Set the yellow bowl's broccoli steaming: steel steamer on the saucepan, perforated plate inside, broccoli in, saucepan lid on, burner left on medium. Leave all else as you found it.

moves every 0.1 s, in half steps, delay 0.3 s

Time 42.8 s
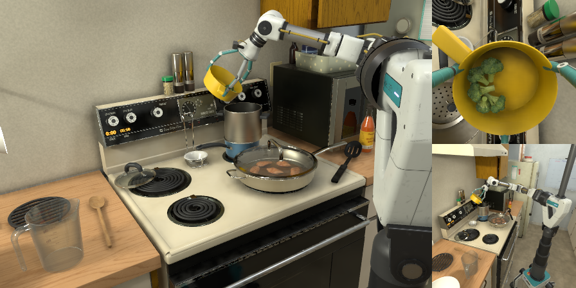C522 R506573602441576528499465594143t500424700i567541700m432541700e622541530

R518508491517500539500
R516508490517500541500e561556457
R518508489517500541500
R518508489518498543500m535485502
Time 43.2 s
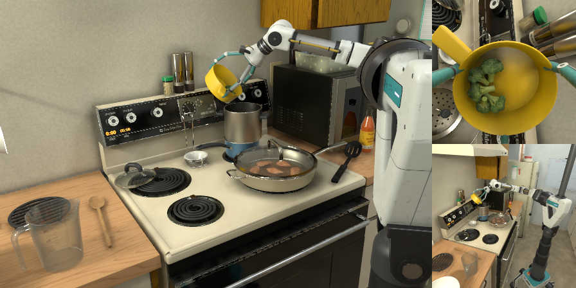C522 R507573602430563533506459591143t500425700i567541700m432541699e631546526

R517508487518498543500
R519508487518500543500
R519508487517500541500e530560457
R519506485517500541500
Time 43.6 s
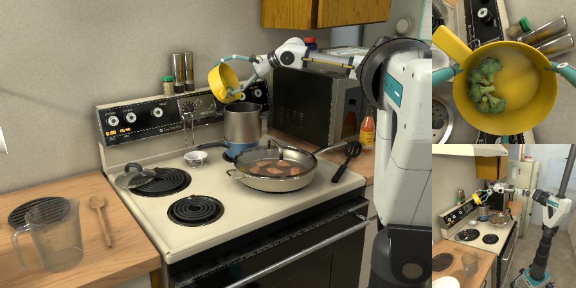C522 R509574601418542538516453587143t500425700i567541700m432541699e640555519

R519506487517500541500e526512474
R522504488517500541500e527464493
R524504488517500541500e522446505
R524504481517498541500e513452509
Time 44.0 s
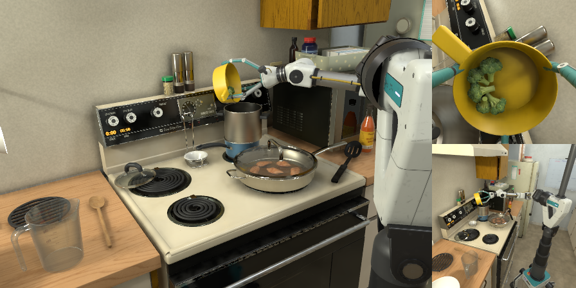C522 R511574600411519540527450582143t500425700i567541700m432541699e646565511

R523502477517498541500e501472510
R524502481517500541500
R523502484514500538500
R517500487513500532500
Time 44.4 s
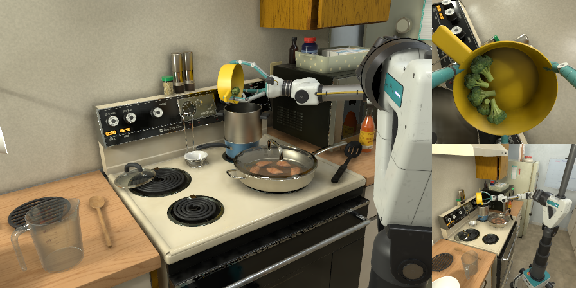C522 R515573599409495541538450578143t500425700i567541700m432541699e650562509

R511498489
R506496492505500511500
hold
Rt500519502i467487502m535486502
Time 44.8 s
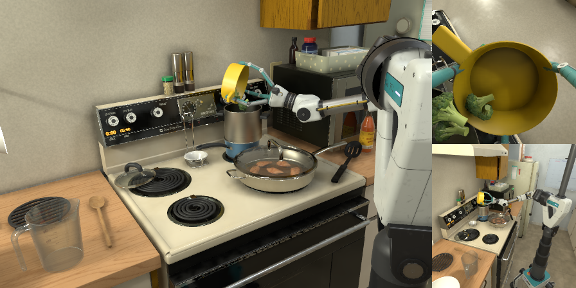C522 R519573597412474540548453574143t500425700i567541700m432541699e649563509

hold
hold
hold
hold
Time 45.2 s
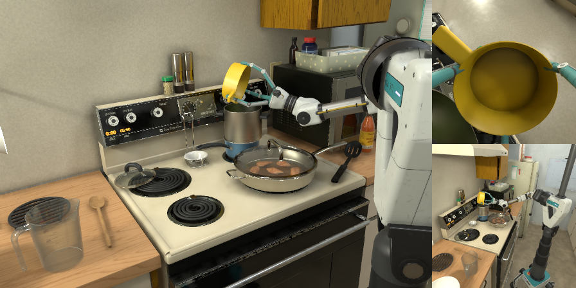C522 R519573597413471540549453574143t500425700i567542700m432542699e649564509

R498496499
R496496501
hold
hold
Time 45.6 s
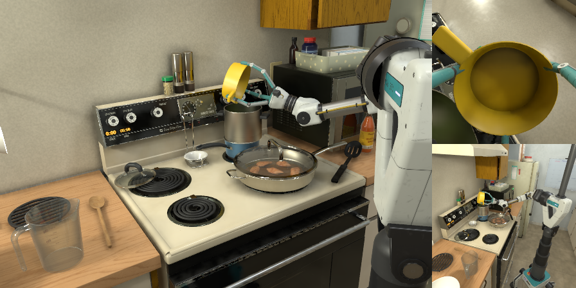C522 R519573597413471540549453574143t500425700i567542700m432542699e649564509

hold
hold
R492494500494500487500t499517502m536486502
R482492503489500474500
R476490504486500462500
